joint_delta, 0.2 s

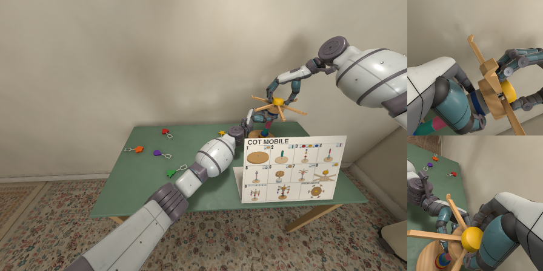R joints 103 54 -57 71 101 -78 -47, 847 -419 298, 1 0 -100, 52 86 0, 58, tips 21 18 153, 33 96 155, 9 97 154. L joints 71 -8 -48 61 124 -7 -3, 846 -406 214, 1 -99 14, -100 -1 0, 30, tips 21 -24 153, 22 -93 155, 9 -56 78. Torso joints 408. Base. Head -2 43. Camera 228 -4 644, 73 -3 -69, -4 -100 0

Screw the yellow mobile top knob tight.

R541421492352555329220491t500504500i500496500m500495500 L500500500501500499500485t500492499i501511499m500500500 B500500500
